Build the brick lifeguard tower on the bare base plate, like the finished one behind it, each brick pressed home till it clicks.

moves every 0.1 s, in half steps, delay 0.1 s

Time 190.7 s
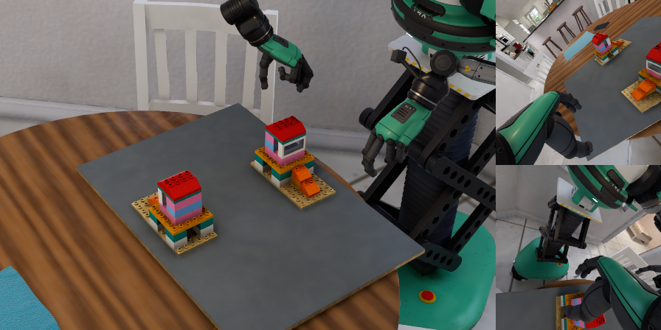C538 R517744636497600500599503490065t515507625i524587626m506587625r490541566l479539559e507691715 L569743561500600500581500558066t515494624i523413625m507413625r490460566l479461559e671697548

R452498571499584496500e532500628
R453500570499584496500e542498621
R456506564499578496500
R462504556499568499500
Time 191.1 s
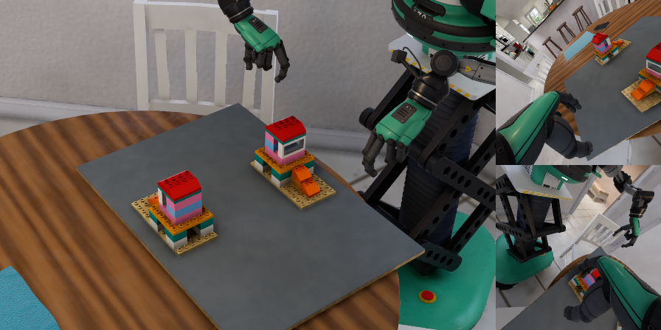C538 R508744650500600501577501436066t515507625i524587626m506587625r490540566l479539559e515691740 L569743561500600500581500558066t515494624i523413625m507413625r490460566l479461559e671697548

R472504541500548500500
R483502525500530500500
hold
hold
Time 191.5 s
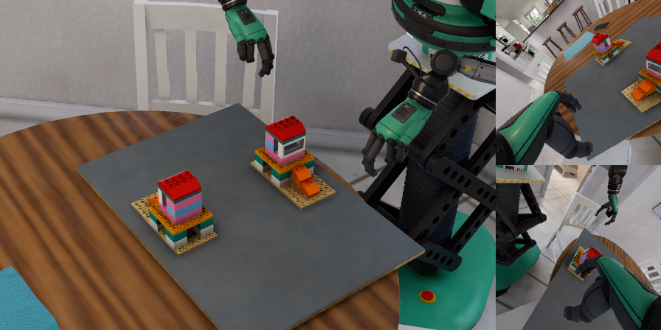C538 R504745656500600501558500419066t515507625i524587626m506587625r490540566l479539559e520691749 L569743561500600500581500558066t515494624i523413625m507413625r490460566l479461559e671697548

hold
R500498500500500500500
hold
hold
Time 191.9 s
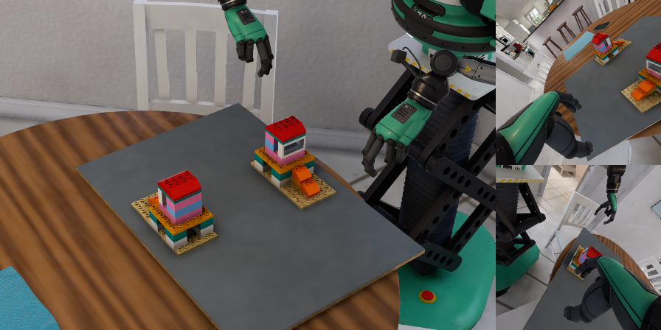C538 R504745656500600501559500419066t515507625i524587626m506587625r490540566l479539559e520691749 L569743561500600500581500558066t515494624i523413625m507413625r490460566l479461559e671697548

hold
hold
hold
hold
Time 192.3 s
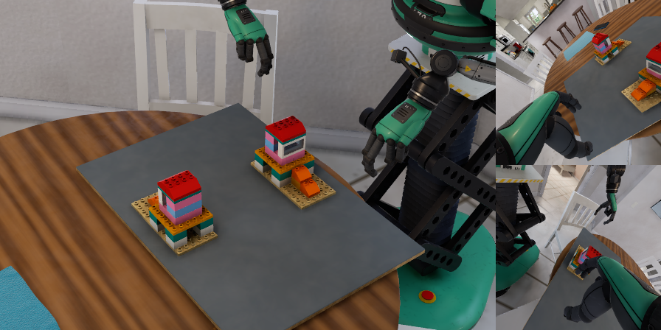C538 R504745656500600501559500419066t515507625i524587626m506587625r490540566l479539559e520691749 L569743561500600500581500558066t515494624i523413625m507413625r490460566l479461559e671697548

hold
hold
hold
hold
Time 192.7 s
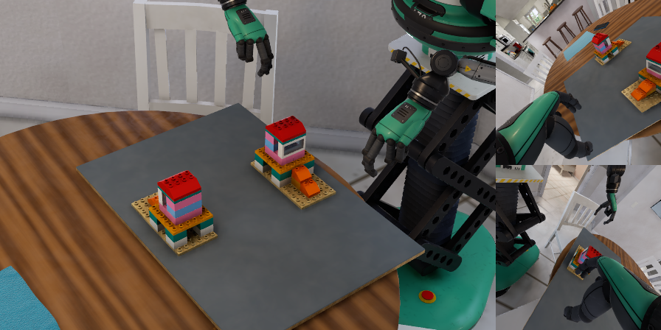C538 R504745656500600501559500419066t515507625i524587626m506587625r490540566l479539559e520691749 L569743561500600500581500558066t515494624i523413625m507413625r490460566l479461559e671697548

done
